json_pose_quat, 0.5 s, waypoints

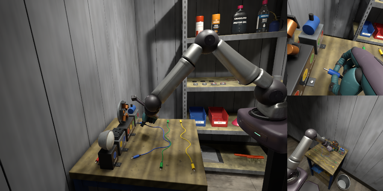R 614 -197 61, 41 -19 -89, -42 -91 0, 0, tips 17 35 106, 19 54 109, 6 45 63, -10 43 56, -22 42 51. Base. Camera 625 691 498, -3 -96 -29, -100 5 -7
{"arm": {"position": [0.614, -0.197, 0.061], "rotation": [0.052, 0.950, -0.206, 0.228], "gripper": 0.000, "thumb": [0.017, 0.035, 0.106], "index": [0.019, 0.054, 0.109], "middle": [0.006, 0.045, 0.063], "ring": [-0.010, 0.043, 0.056], "little": [-0.022, 0.042, 0.051]}, "base": [0.000, 0.000, 0.000]}

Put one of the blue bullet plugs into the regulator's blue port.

{"arm": {"position": [0.655, -0.083, 0.053], "rotation": [0.041, 0.959, -0.158, 0.231], "thumb": [0.020, 0.052, 0.094], "index": [0.024, 0.033, 0.092], "middle": [0.006, 0.044, 0.063], "ring": [-0.010, 0.043, 0.055]}}
